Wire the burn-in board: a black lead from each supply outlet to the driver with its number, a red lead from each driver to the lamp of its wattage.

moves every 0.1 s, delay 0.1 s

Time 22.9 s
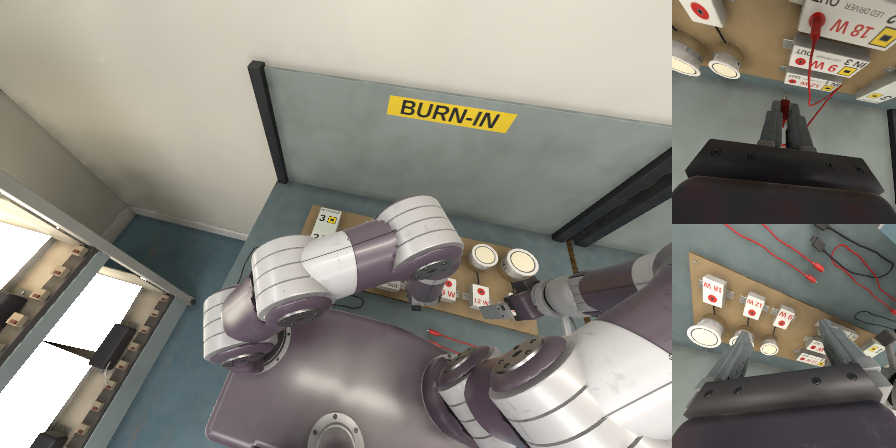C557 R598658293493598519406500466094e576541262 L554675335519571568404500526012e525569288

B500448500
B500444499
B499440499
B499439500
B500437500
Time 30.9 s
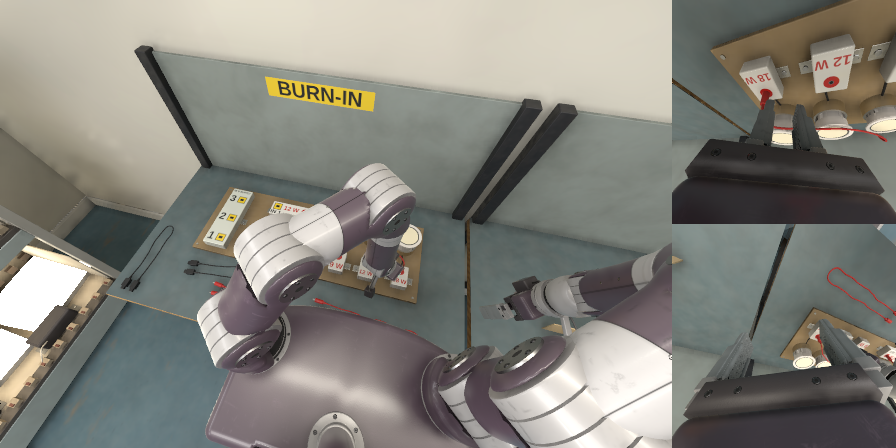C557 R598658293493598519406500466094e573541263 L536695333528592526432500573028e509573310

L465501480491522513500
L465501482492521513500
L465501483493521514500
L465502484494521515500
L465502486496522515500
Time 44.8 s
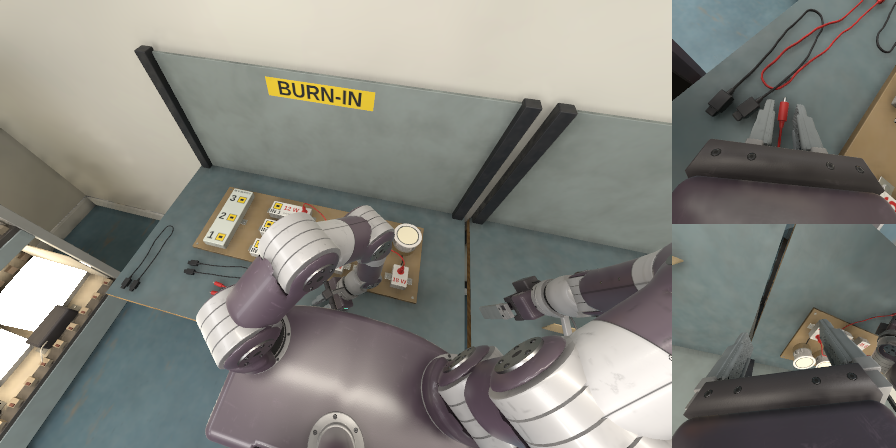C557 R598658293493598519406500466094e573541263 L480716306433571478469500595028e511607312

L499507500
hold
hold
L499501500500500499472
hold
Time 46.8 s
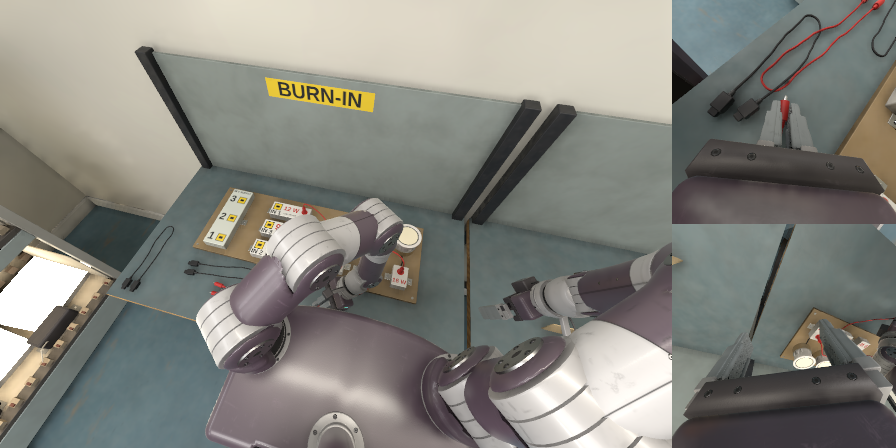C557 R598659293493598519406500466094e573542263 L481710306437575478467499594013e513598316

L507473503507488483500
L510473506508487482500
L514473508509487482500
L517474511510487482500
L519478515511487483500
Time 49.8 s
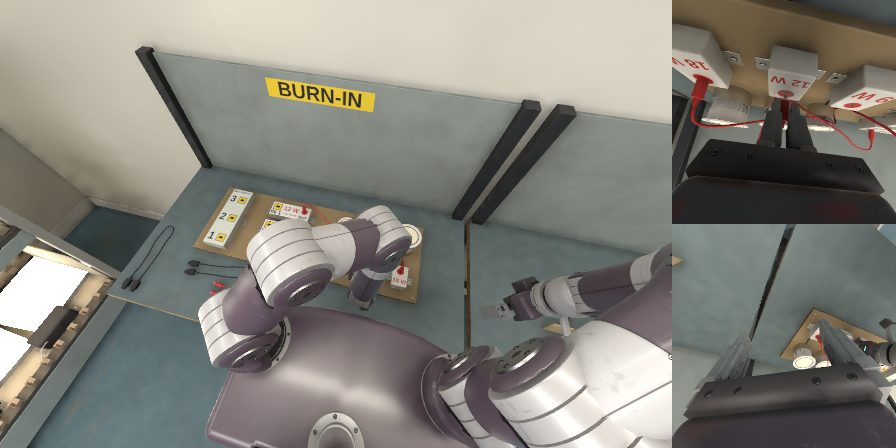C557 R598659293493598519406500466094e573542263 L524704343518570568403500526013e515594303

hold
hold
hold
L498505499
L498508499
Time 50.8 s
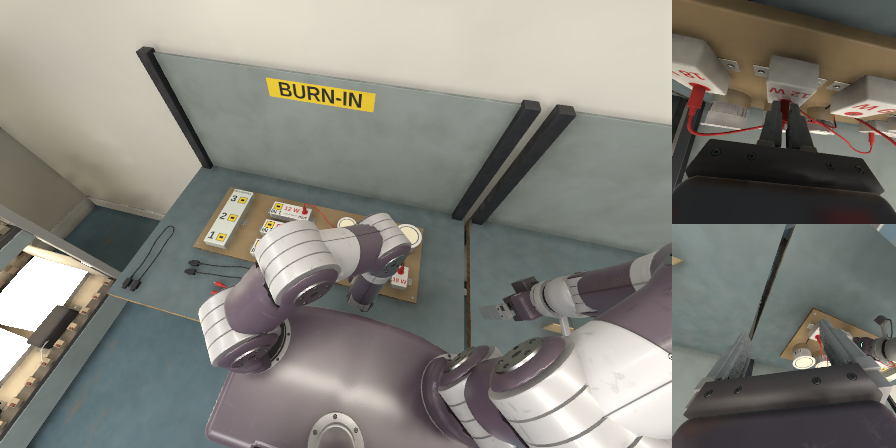C557 R598659293493598519406500466094e574542264 L525707344519568571403500526013e516599304

hold
L498506498
L498503498
L498500498
L499498499
hold
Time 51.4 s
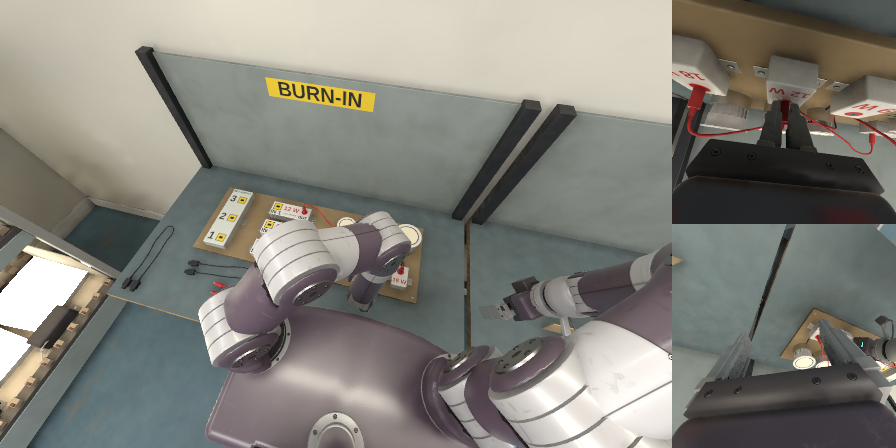C557 R598659293493598519406500466094e573542263 L524707343519570569404500526013e515597303

hold
R493501501500506502460 L499498498500500500523
R486503503500512505460
R481504504500517507460 L498498499
R477505505499520508467 L498497499
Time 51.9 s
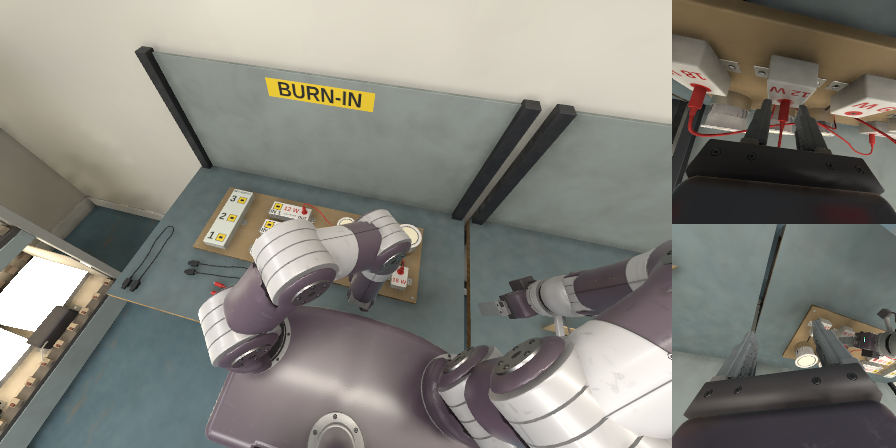C557 R594660294491597520403495477052e573542264 L524706343518571568403500526036e515596304

R474506506498522509500 L496487494
R473506507498523510500 L492476491499500502500
R473506506497523510500 L486469506495500508500
R474506506497523510500 L479467523492500515500
R474506508496523510500 L464470523488501518500
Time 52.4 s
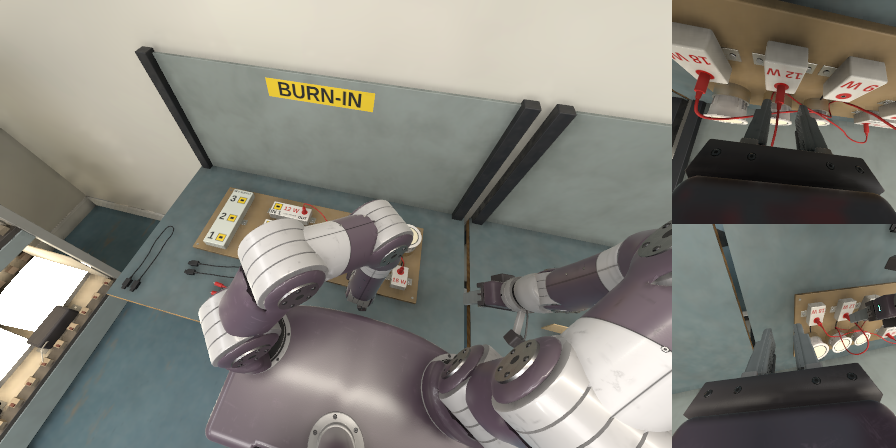C557 R581664298483596521405478521028e572544269 L520695344512575565404493527036e510580307

R474506508495523510500 L450474514485503518500
R474506506495523510500 L443475503484505515500
R474506505495523509500 L441476493484506512500
R474505506494523509500 L441477488485507508500
R474505507493523509500 L441477486485509505500
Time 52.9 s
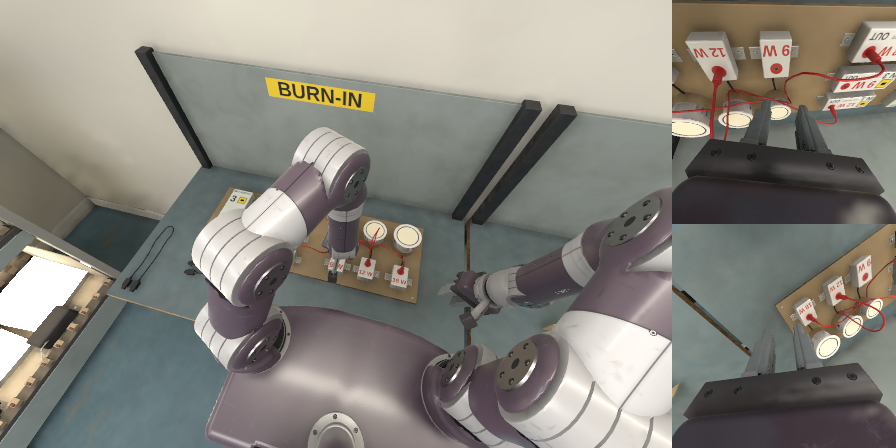C557 R567668302475595521428467562028e570547275 L493681347495591541411477540036e488558315

R475506509493523509500 L442476486486510503500
R477506511493522508500 L444477487488510500500
R479505511493520508500 L449479487490510498500
R481505511493519507500 L452481485492510498500
R481505511493519507500 L452481485494511497500e467496454
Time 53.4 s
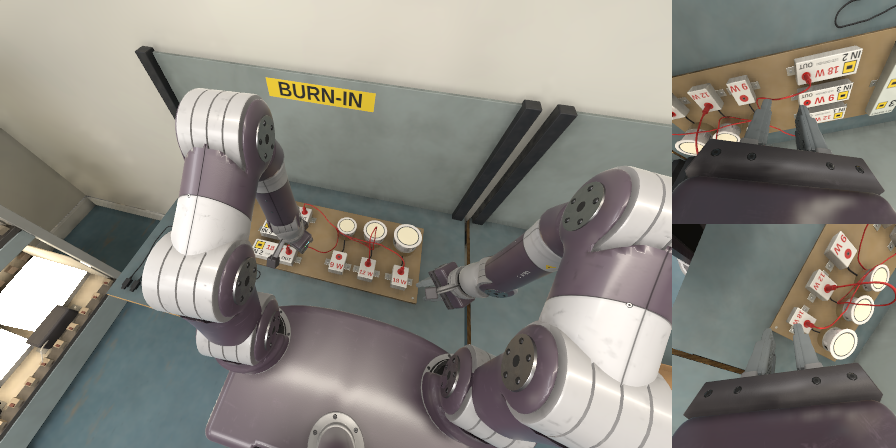C557 R555672308469593519465470589028e566550284 L465669340501598520421489561036e460546302

R479505509492521507500e491506520 L450480485496512495500e471495471
R477506508491522507500 L454481490497511494500e475493486
R475507505490522506500e494504509 L463483496499510495500e479491498
R475507501490522506500 L475489499499507496500e485493503
R476506498490521505500e491503502 L488495499e493498503
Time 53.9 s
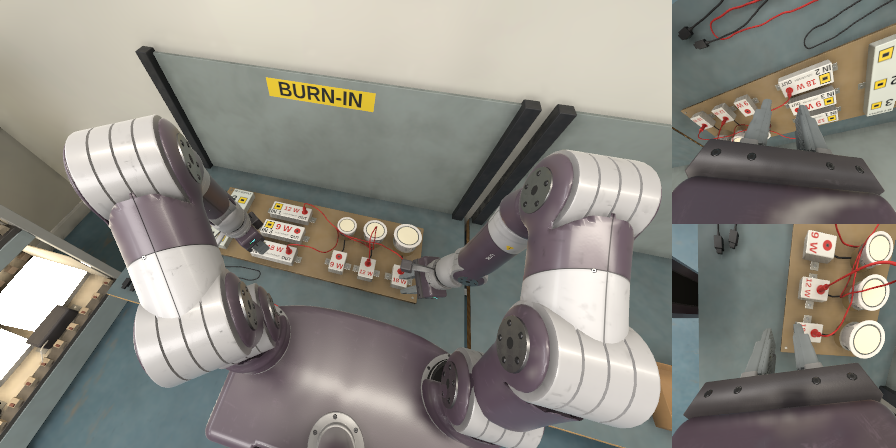C557 R542676312466593516507486599028e559554293 L442659335516598514435500576036e448543295

R478505497491519505500 Le498499501
R482504498493516504500
R489502498496510503500
R496500499498504501500
hold
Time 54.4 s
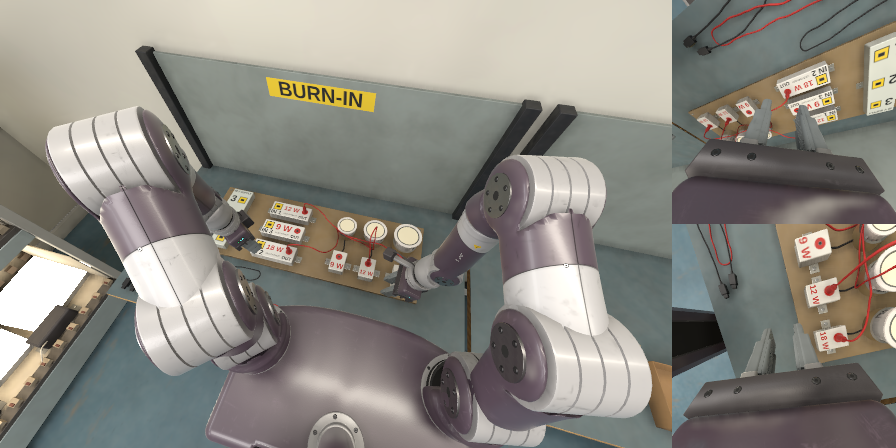C557 R533678311464592514535500594028e554555295 L441658335516598513436501576036e448543295

hold
hold
hold
L502499499
hold
L501500500
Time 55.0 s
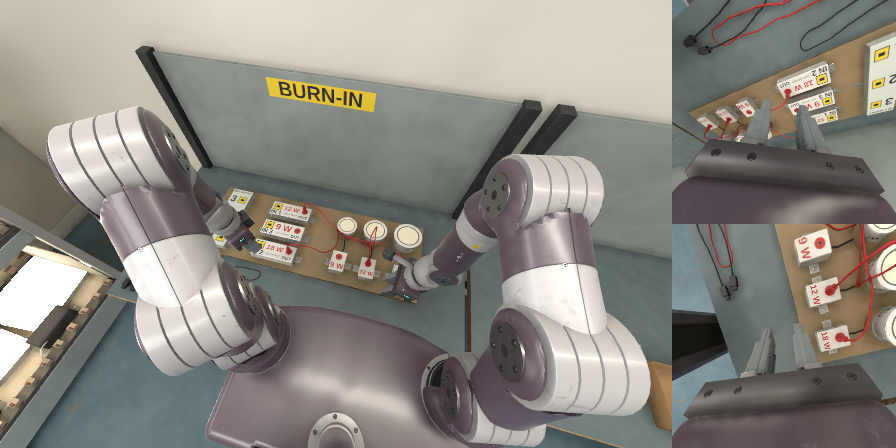C557 R533678311464592514535500594028e554555295 L441658335516598513436501576036e448543295

hold
hold
hold
B500502500
B499507500
L500499499 B498514500
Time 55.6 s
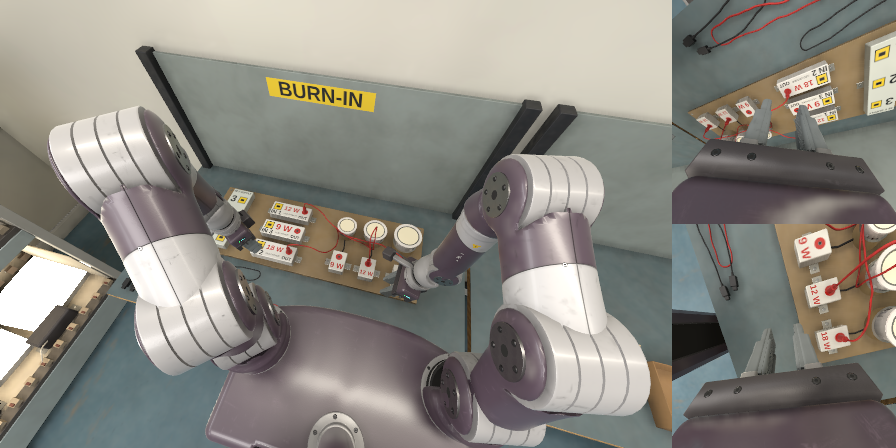C557 R533678311464592514535500594028e552555295 L441658336516598513436500576036e447543295

B497522500
B496530500
B495537500
B495543500
B494548500
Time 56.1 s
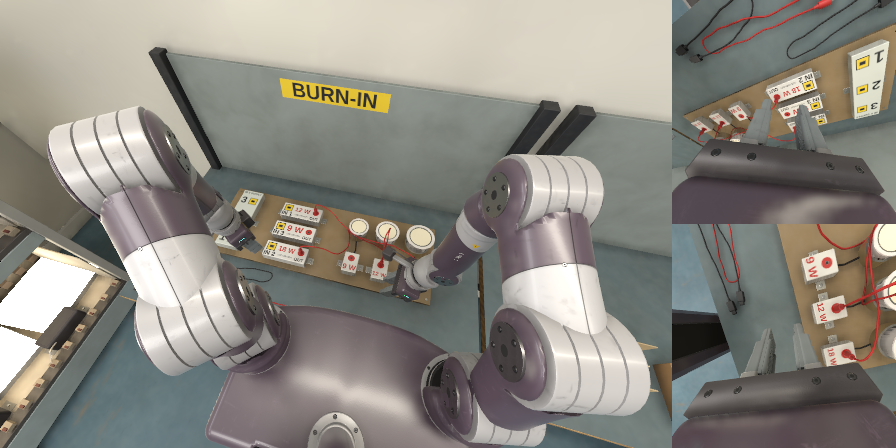C557 R532678312464592514535500594028e552555295 L441658336516598513436500576036e447543295

B493554500
B492559500
B492562500
B492565500
B491568500
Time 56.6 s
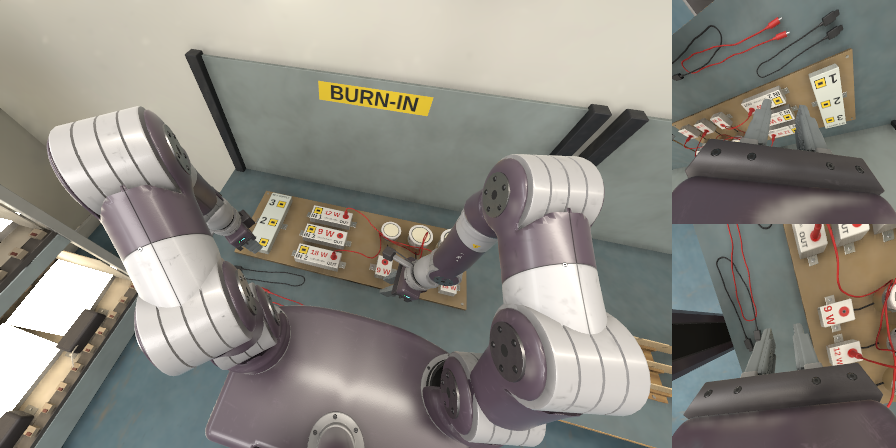C557 R533678311464592514535500594028e550555295 L441658336516598513436500576036e444543296

B491568501
B491569501
B492568500
B492566500
B492564500
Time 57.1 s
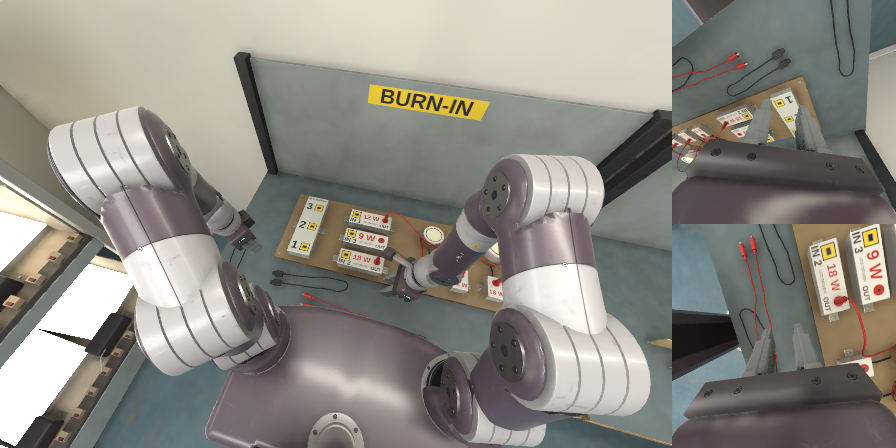C557 R533678311464592514535500594028e554555295 L441658336516598513436501576036e448543295

B492561500
B492557500
B493553500
B494547500
R502500499 B495541500
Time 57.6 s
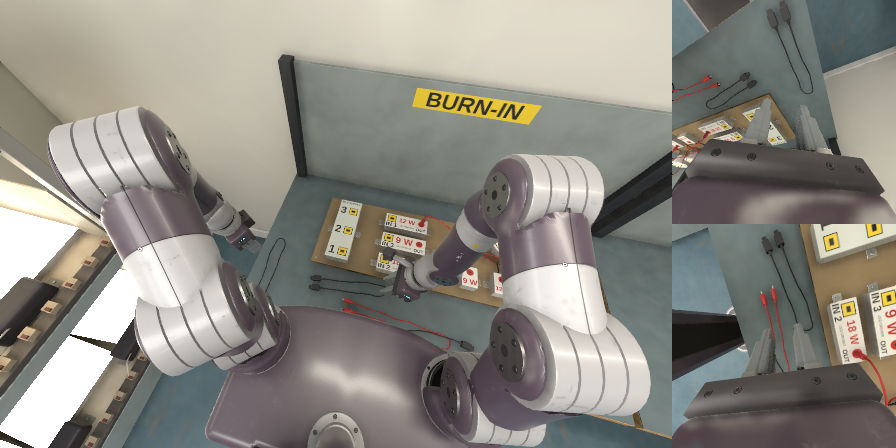C557 R534677311464592514535500594028e552555295 L442658336516598513436501576036e446543295

B496534500
B496528500
B497521500
B498513500
B499506500
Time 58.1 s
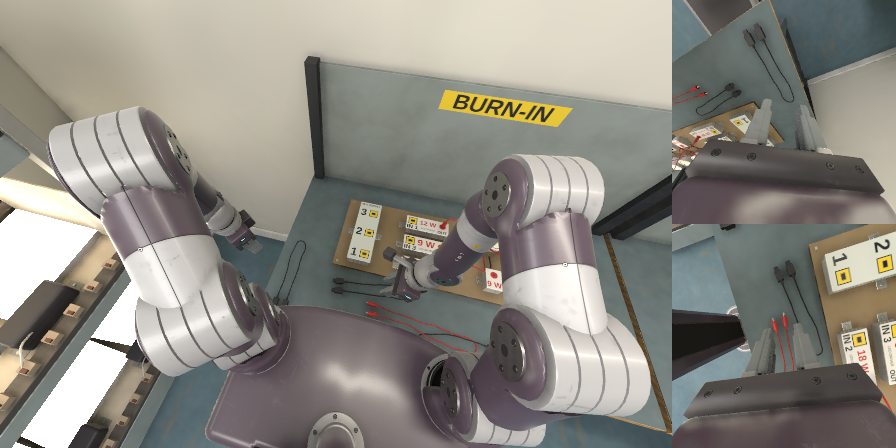C557 R534678311464592514535500594028e554555295 L442658335516598513436501576036e449543295

hold
hold
hold
hold
hold
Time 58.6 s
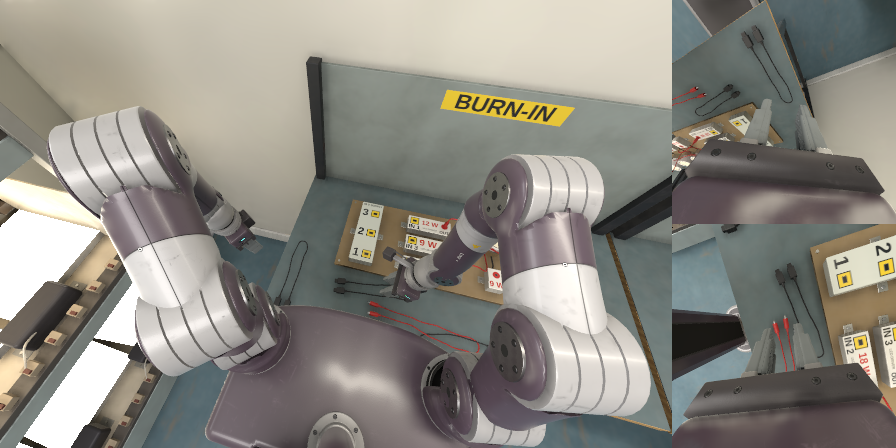C557 R533678311464592514535500594028e553555295 L441658336516598513436500576036e447543295

hold
hold
hold
R502511498
R502524498
